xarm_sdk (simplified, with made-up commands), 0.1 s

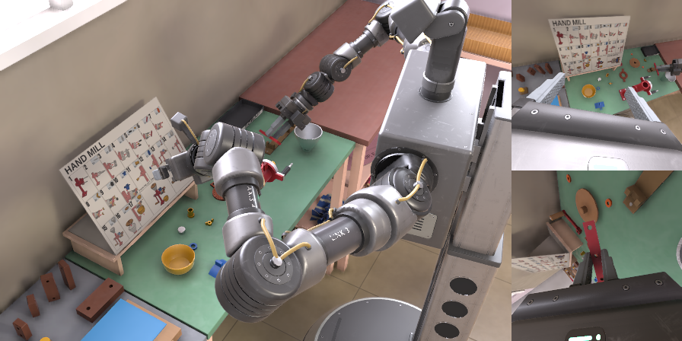R 507 -294 794, 52 57 -64, -55 -35 -76, 18. L 511 272 1116, 60 -45 -66, -60 -80 0, 110. Base. Camera 37 1094 1908, 27 -71 -65, -93 -36 0
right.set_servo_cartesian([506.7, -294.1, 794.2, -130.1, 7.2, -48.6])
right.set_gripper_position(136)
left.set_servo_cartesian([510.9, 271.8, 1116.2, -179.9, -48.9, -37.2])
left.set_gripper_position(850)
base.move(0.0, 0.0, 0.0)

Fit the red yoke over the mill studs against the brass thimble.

right.set_servo_cartesian([491.7, -276.7, 800.7, -121.8, 7.4, -42.8])
right.set_gripper_position(59)
left.set_servo_cartesian([510.9, 271.9, 1116.2, -179.8, -48.9, -37.3])
